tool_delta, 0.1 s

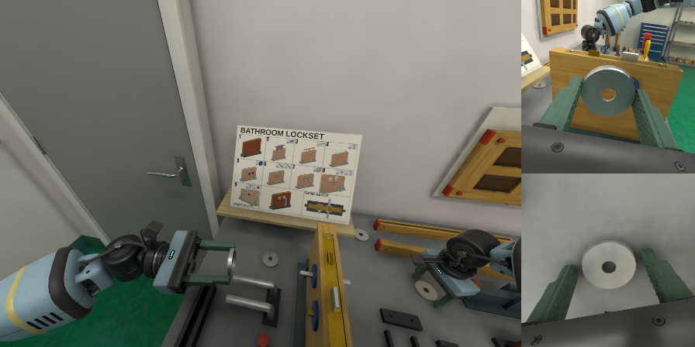R 493 595 259, 0 100 1, -7 -1 100, 71. L -69 365 210, 100 0 -5, -5 12 -99, 55. Base. Head 2 35. Camera 1431, 0 57 82, 100 0 0

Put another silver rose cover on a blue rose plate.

R500500501500500500460 L471492530500505500490 B500500500 E500500
